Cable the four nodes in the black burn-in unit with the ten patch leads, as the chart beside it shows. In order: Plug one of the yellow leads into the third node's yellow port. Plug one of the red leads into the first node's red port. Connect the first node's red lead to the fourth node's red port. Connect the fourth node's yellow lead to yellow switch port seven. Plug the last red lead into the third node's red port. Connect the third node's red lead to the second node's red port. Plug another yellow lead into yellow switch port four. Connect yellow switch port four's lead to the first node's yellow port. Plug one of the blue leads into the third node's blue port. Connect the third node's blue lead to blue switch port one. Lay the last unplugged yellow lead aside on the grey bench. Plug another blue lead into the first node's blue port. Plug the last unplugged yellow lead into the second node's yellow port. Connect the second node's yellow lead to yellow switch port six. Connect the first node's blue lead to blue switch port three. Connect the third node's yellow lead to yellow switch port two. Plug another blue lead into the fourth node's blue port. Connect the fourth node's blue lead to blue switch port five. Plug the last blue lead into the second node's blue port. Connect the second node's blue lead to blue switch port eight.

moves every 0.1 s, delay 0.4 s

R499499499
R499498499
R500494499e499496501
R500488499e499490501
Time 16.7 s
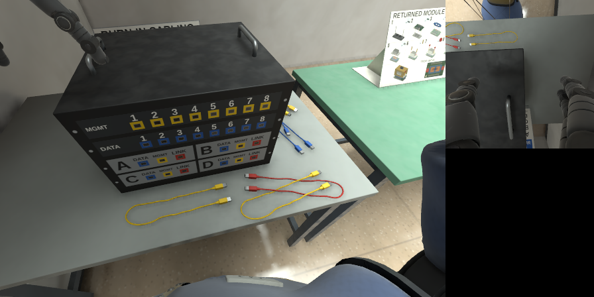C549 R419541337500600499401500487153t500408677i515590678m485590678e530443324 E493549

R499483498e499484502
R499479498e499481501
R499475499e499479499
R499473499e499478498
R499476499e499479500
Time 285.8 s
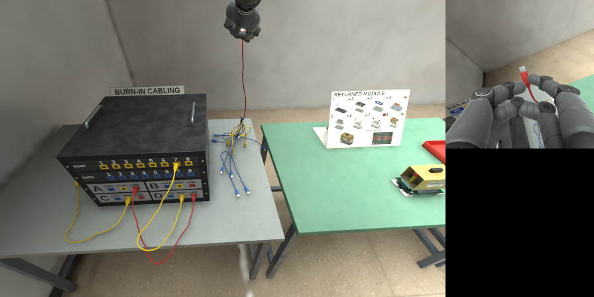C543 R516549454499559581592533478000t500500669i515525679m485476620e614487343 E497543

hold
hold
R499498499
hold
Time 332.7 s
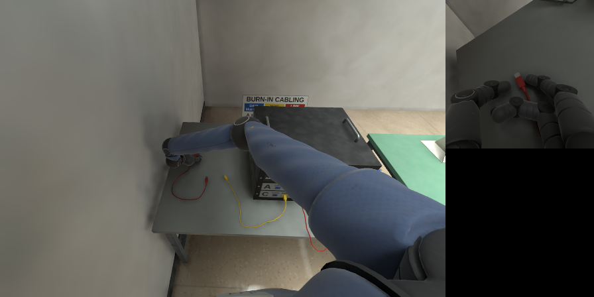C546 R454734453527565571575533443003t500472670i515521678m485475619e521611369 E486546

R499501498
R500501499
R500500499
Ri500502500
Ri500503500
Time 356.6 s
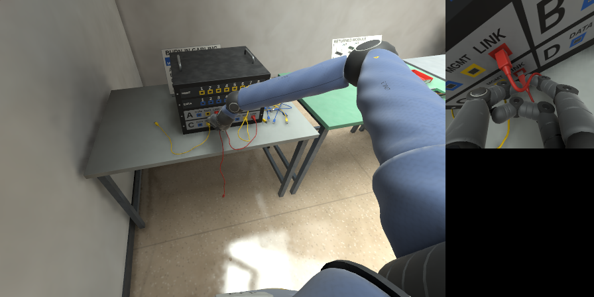C546 R490678461481572567590540482000t500494669i515519676m485475619e599556379 E486546

R500499501500500502500
hold
hold
hold
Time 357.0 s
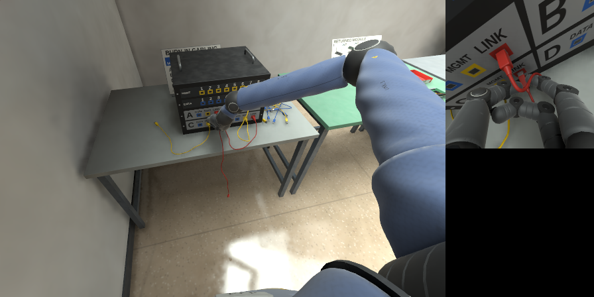C546 R490678461481572567590540482000t500494669i515520676m485475619e598556379 E486546

hold
hold
hold
R501498495
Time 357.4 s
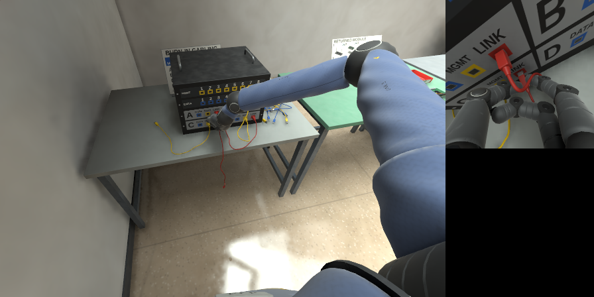C546 R490678461480572567589541482000t500494669i515520676m485475619e599556379 E486546

R502499491
R503499488
R502498488
R501497491
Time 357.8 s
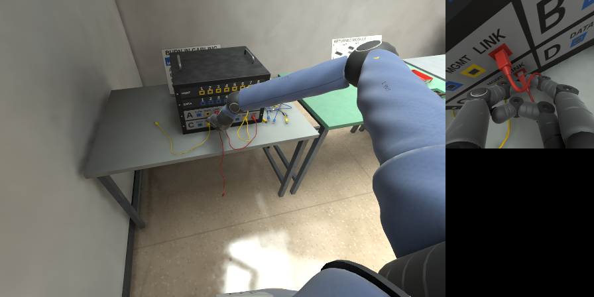C546 R490678461480572567589541482000t500494669i515520676m485475619e599556379 E486546

hold
hold
hold
hold
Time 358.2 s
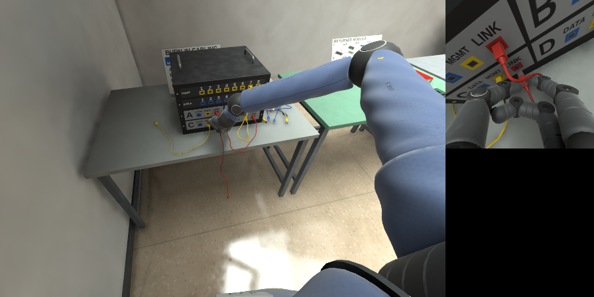C546 R491678456480572567589542482000t500494669i515520676m485475619e602556377 E486546

hold
hold
hold
hold
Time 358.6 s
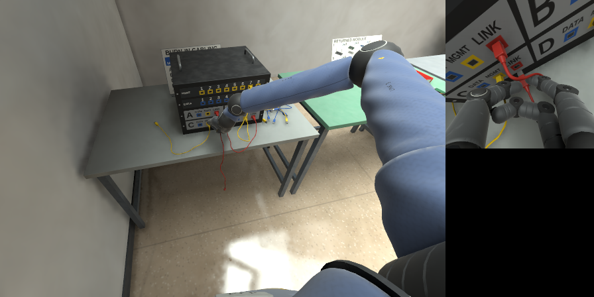C546 R491678456480572567589541482000t500494669i515520676m485475619e602556377 E486546

hold
hold
R499497502497500501500
R498495505495499501500
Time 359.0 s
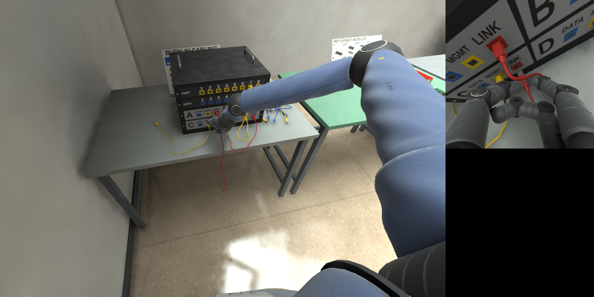C546 R491678456480572567589541482000t500494669i515520676m485475619e602556377 E486546

hold
R499498500
hold
hold
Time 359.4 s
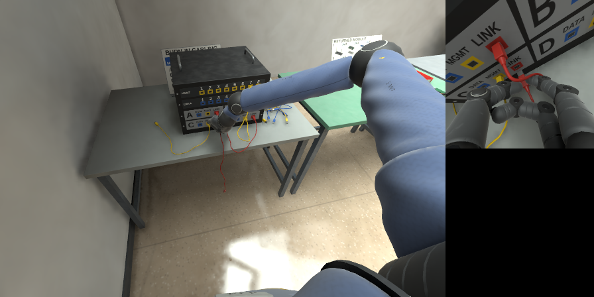C546 R491677457479573565589542481000t500494669i515520676m485475619e602556377 E486546

hold
hold
hold
hold
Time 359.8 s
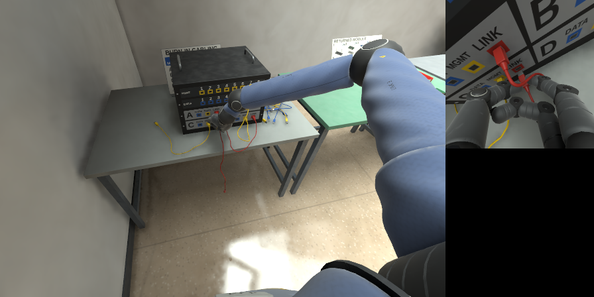C546 R491677458479575563589541481000t500494669i515520676m485475619e602555377 E486546

hold
R499498500
R498499501
R498499502500499500500
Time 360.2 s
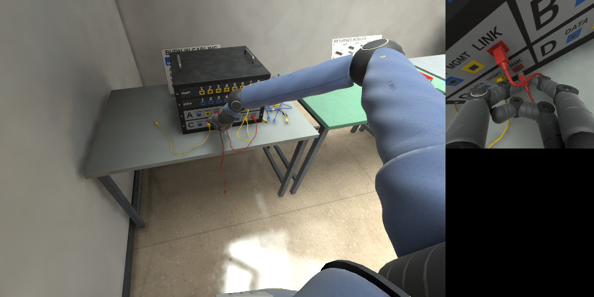C546 R491677458479575563589541481000t500494669i515520676m485475619e602555377 E486546

R499499503
R499498503
hold
R499499501499500501500
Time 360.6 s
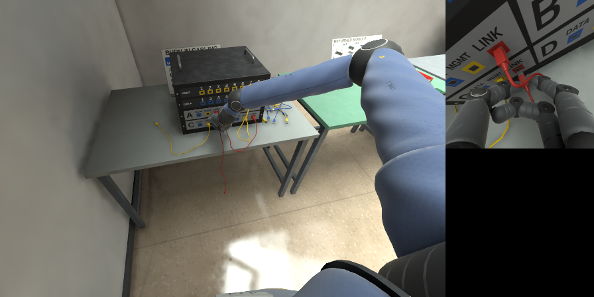C546 R490677458479575563589541481000t500494669i515520676m485475619e601555378 E486546

R499499502499500502500
R499498502500500502500
R499498502
R499499502500500499500
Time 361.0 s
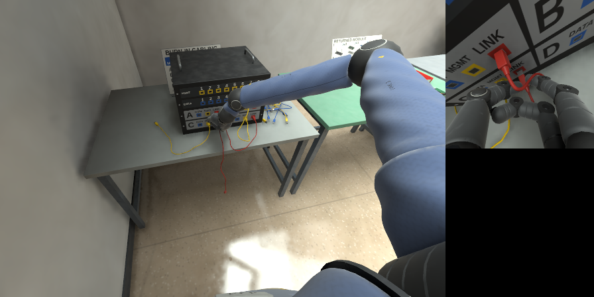C546 R490677460478575563589542482000t500494669i515520676m485475619e601556378 E486546

R498499502501500497500
R498499501501500496500
R498499501501500496500
R499499501501500497500
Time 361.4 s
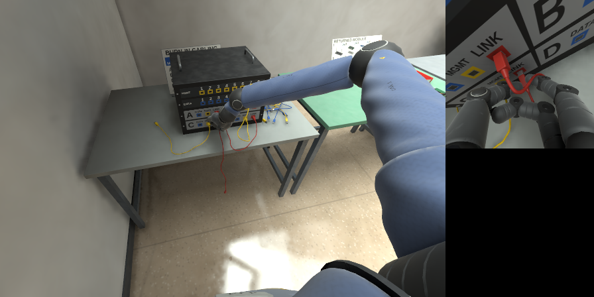C546 R490677461477575562588543481000t500494669i515520676m485475619e602556377 E486546

R499499502
R499499502500500501500
R500498502499500503500
hold
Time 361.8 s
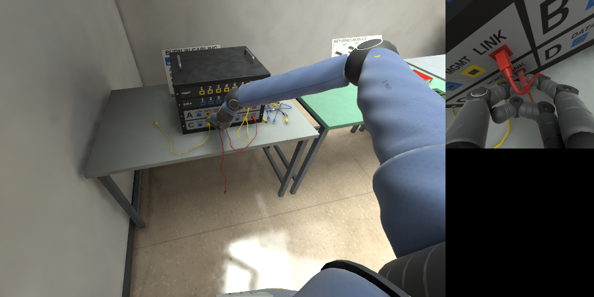C546 R490678461480575563590539482000t500494669i515520676m485475619e599556379 E486546

hold
hold
R500498495
R501498491
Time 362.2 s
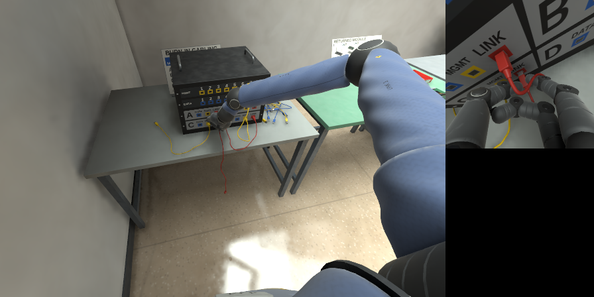C546 R490677461479575562589541482000t500494669i515520676m485475619e600556378 E486546

R502499489
R502498488
R501498491
hold
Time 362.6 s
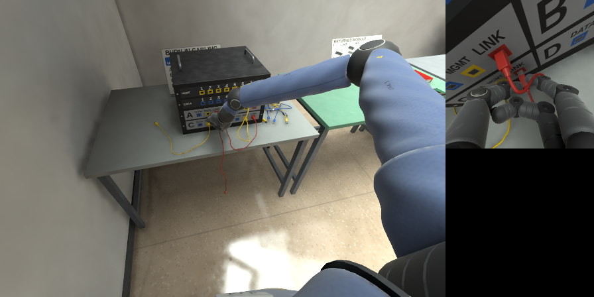C546 R490677460479575562589541482000t500494669i515520676m485475619e600556378 E486546

hold
hold
hold
R499496502497499501500
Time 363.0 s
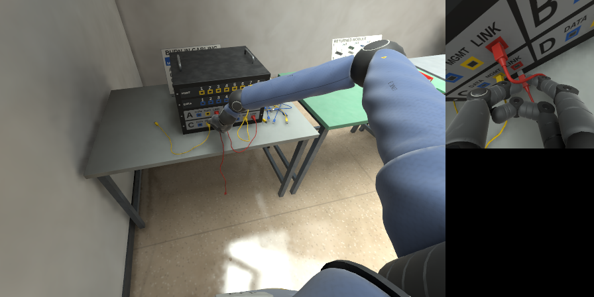C546 R491677456478575562589541482000t500494669i515520676m485475619e603556377 E486546

R499495505494498501500
R499495504
hold
hold
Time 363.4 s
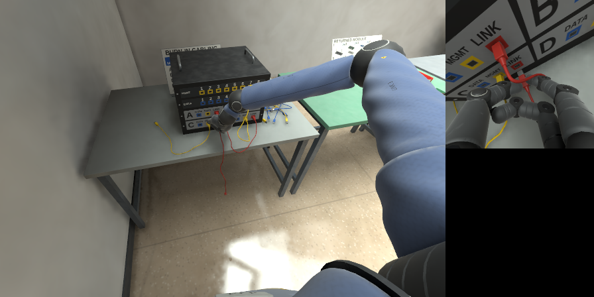C546 R491678456478576562589541482000t500494669i515520676m485475619e603556377 E486546

hold
hold
hold
R499499501
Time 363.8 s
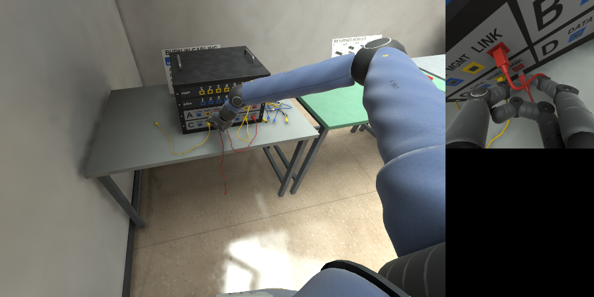C546 R490677458477578558589541481000t500494669i515520676m485475619e603555377 E486546

R499499502499499501500
R498499502
R499499502
R498499502
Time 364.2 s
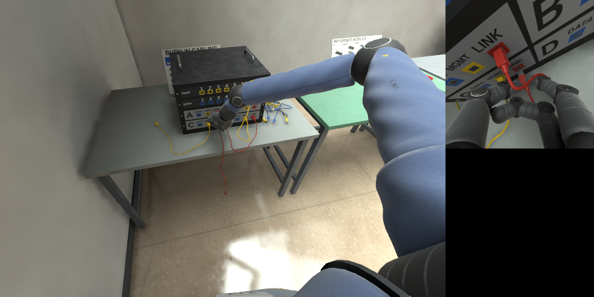C546 R490677458477578558589541481000t500494669i515520676m485475619e603555377 E486546

R499499502
R499498502500500501500
R500498502500500502500
R500498502500500502500
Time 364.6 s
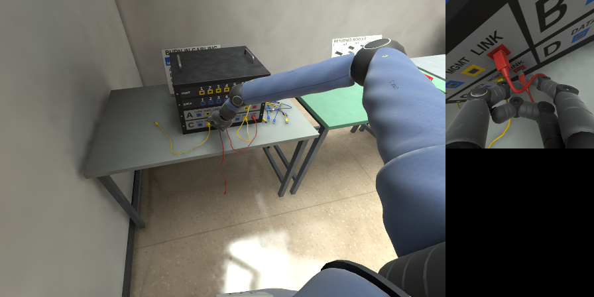C546 R490677459475579557589541481000t500494669i515520676m485475619e602555377 E486546

R499499501
R498499501500500498500
R498499501501500496500
R498499501501500495500
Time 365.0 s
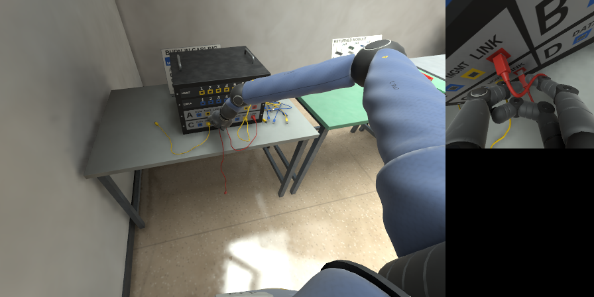C546 R490677460474578557588543481000t500494669i515520676m485475619e603556377 E486546

R499499501501500496500
R499499501
R499499501500500500500
R500499501500500502500
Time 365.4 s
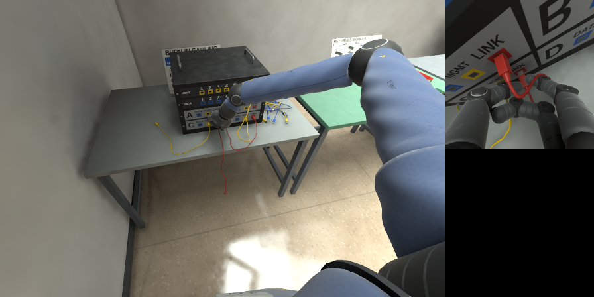C546 R490677461476579557590540481000t500494669i515520676m485475619e601555378 E486546

R500499502500500503500
hold
hold
hold
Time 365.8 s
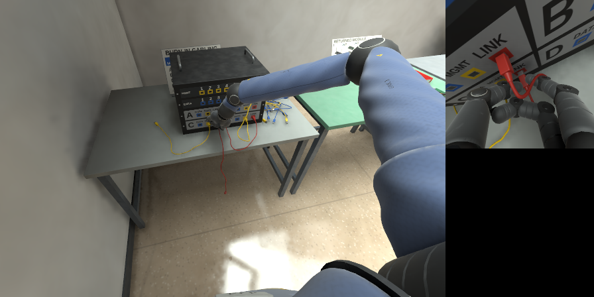C546 R490677461478579557590539482000t500495669i515520676m485475619e600555378 E486546

hold
hold
R500499499504501502500
R500500499508503503500
